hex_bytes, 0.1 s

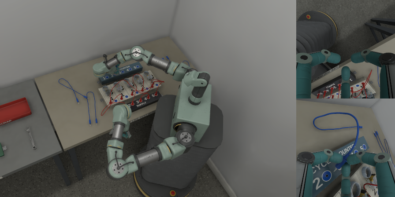R -60 1439 1281, 47 55 69, 88 -23 -42, 9, tips 0 -15 131, 9 6 131, -10 6 131. L -4 1355 690, 0 100 0, -91 0 -42, 24, tips 0 20 133, 17 -10 132, -17 -10 133. Base. Camera 1540, 9 81 57, 99 -11 0

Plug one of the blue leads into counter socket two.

7F180180D800800800FFF800800800800800800800800800800800800800800800D4B800800800800800800800800800800800800
